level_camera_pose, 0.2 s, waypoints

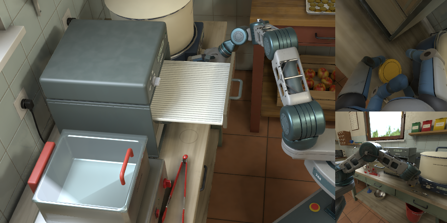R -8 1279 1423, -70 71 -3, -1 4 100, 58, tips 0 -34 164, 62 0 157, 0 42 161, 24 0 99. Camera 1326, -7 72 69, 100 10 0
R498820606430571497499504600058t500500500i500500500m500500500r500500500

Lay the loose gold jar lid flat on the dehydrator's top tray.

R500813607429571497500504600043t500504499m499493498
